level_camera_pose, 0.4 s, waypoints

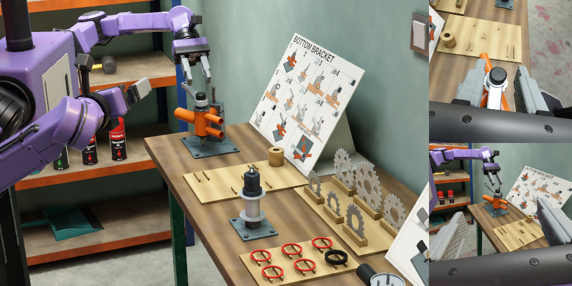R -196 431 1305, 26 7 96, 93 -29 -23, 94. L -65 573 1830, 22 57 -79, -96 0 -26, 40. Camera 1645, -1 38 92, 100 4 0
R451608576526507596593471477094 L484643708522557421404500474040

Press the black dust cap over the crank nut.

L481630719521557421403500474040
